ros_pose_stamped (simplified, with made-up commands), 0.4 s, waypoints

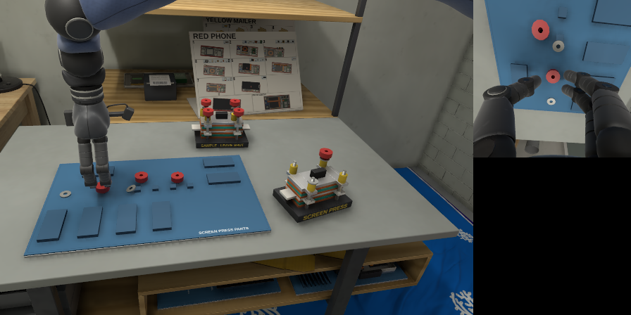R 857 131 64, 0 0 -100, -92 38 0, 40, tips 0 -32 177, 15 31 179, -15 30 178. Base. Camera 170 295 522, 66 -54 -52, -60 -80 7
pose: {position: {x: 0.8566, y: 0.1311, z: 0.0640}, orientation: {x: -0.555, y: 0.832, z: -0.002, w: 0.000}}
gripper: {position: 0.0398}
thumb: {thumb_x: 0.0000, thumb_y: -0.0319, thumb_z: 0.1767}
index: {index_x: 0.0152, index_y: 0.0306, index_z: 0.1785}
middle: {middle_x: -0.0152, middle_y: 0.0301, middle_z: 0.1784}
base: {forward: 0.0000, left: 0.0000, turn_left: 0.000}

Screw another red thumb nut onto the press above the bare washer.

pose: {position: {x: 0.8574, y: 0.1322, z: 0.0318}, orientation: {x: -0.554, y: 0.832, z: -0.002, w: 0.000}}
gripper: {position: 0.0399}
thumb: {thumb_x: 0.0000, thumb_y: -0.0319, thumb_z: 0.1766}
index: {index_x: 0.0152, index_y: 0.0303, index_z: 0.1784}
middle: {middle_x: -0.0152, middle_y: 0.0303, middle_z: 0.1783}
base: {forward: 0.0000, left: 0.0000, turn_left: -0.001}
